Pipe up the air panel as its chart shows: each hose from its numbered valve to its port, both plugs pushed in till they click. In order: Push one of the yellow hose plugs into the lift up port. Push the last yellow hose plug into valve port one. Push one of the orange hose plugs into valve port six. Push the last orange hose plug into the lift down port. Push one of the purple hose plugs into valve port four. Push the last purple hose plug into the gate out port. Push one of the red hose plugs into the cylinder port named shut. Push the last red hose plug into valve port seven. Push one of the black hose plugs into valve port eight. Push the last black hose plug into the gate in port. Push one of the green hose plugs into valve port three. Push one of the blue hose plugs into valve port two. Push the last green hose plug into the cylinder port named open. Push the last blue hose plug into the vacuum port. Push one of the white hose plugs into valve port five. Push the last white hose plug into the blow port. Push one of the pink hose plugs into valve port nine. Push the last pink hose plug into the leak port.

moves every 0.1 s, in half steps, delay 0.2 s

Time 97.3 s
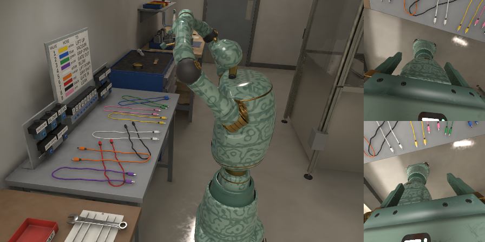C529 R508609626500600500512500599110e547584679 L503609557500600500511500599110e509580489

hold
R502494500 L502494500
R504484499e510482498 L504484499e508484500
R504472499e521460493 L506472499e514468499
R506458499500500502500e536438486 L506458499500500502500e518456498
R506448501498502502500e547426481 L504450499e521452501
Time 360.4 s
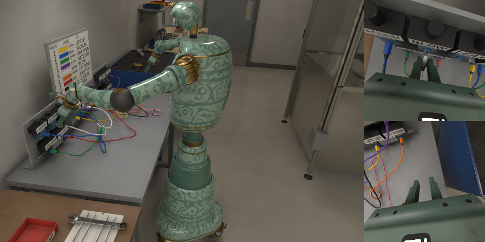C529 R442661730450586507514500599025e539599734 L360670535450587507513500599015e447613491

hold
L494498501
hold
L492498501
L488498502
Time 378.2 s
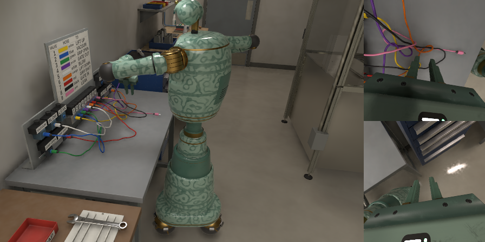C529 R540674751456586523546500589025e621595706 L427675652505599516596500471025e414613571

L571522497512586489500
L573524498512586485500
L575526497510584481500
L578530494508582476500
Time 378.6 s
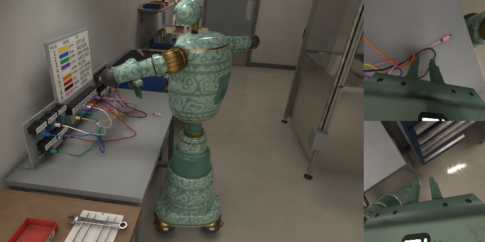C529 R540674751456586523546500589025e621595706 L442679651521597515559500419025e416620572

L578534494505580475500
L569536494502568478500
L557540493501552484500
L540546495502528490500
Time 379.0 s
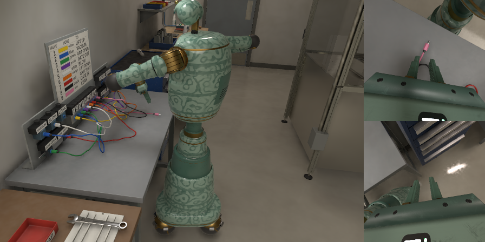C529 R540674751456586524546500589025e621595706 L458686650542591500502500400025e420628578

L526550498
L512532498500500500500
L504510498
hold
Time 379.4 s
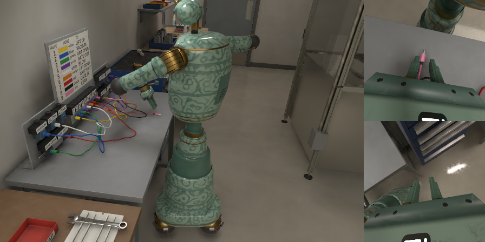C529 R540674751456586524546500589025e621595706 L466696650547588493484500401025e424636584

L500500500
L500502500
L504516500499500498500
L512532501500500496500
L512540501500500496500
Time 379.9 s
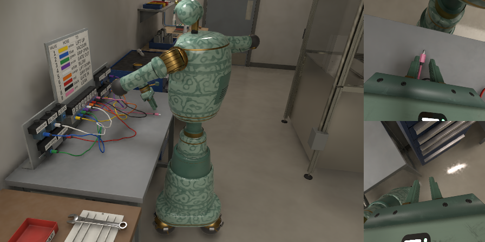C529 R540674751456586523546500589025e621595706 L466697650547588493484500401025e425637584

L507540501
L503532501499500498500
L502522499
L500512500
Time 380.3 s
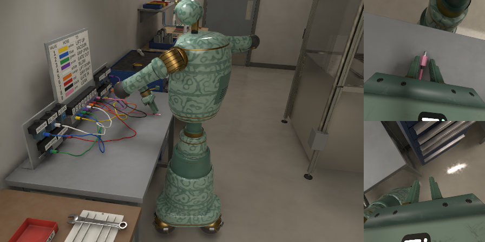C529 R540674751456586523546500589025e621595706 L468705650549587492484500401025e428641585

hold
hold
L500500500500500500475
hold
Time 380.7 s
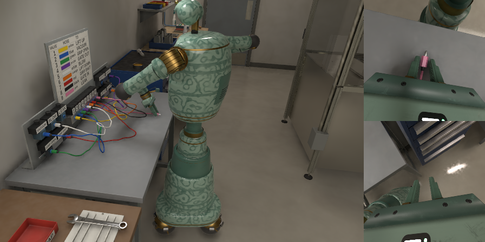C529 R540674751456586524546500589025e621595706 L468708650550586492484500401025e429643585

hold
hold
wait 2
L521486496
L539468493
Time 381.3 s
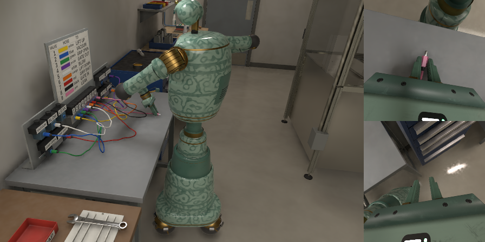C529 R540674751456586523546500589025e621595706 L468708650550586492484500401015e429643585

L550450492
L550436492
L539430493
L530434493
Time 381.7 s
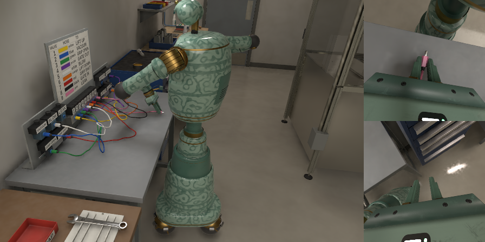C529 R540674751456586523546500589025e621595706 L475702649550586492484500401015e428641585

L516460496
L506486499
hold
hold
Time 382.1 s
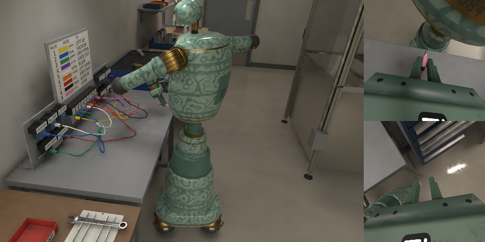C529 R540674751456586523546500589025e621595706 L482689648550586492484500401015e425636586

L500472500
L496440500501498502500
L484414499502486504500
L470400500501470506500e467438476
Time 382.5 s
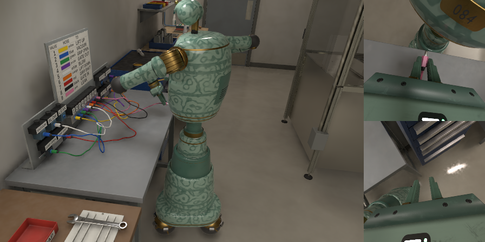C529 R540674751456586523546500589025e621595706 L482685648550586492484500401015e424635587

L446392496498452510500
L421396491497440513500
L400410480496430513500
L387428469494424514500
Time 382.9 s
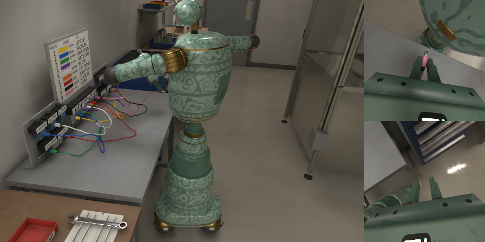C529 R540674751455586523546500589025e621595706 L473664647544589505511500401015e417621581

L382446451493418513500
L385462434492416511500
L389476420491414509500
L394488413489412506500
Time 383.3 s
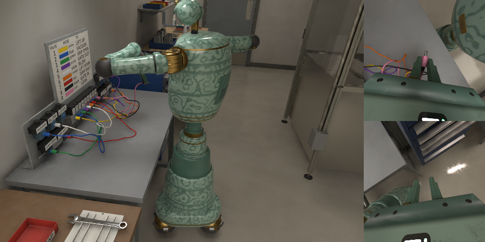C529 R540674751455586523546500589025e621595706 L449649639527594523564500423015e414604560

L400496407492412502500
L403500404496412502500
L406502400499410503500
L409504398501412502500
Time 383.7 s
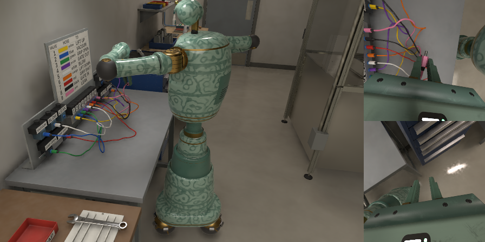C529 R540674751455586523546500589025e621595706 L427647620507595529598499479015e423597535

L414506394505412502500
L417510388506412503500
L424516379508414507500
L433522375510416511500
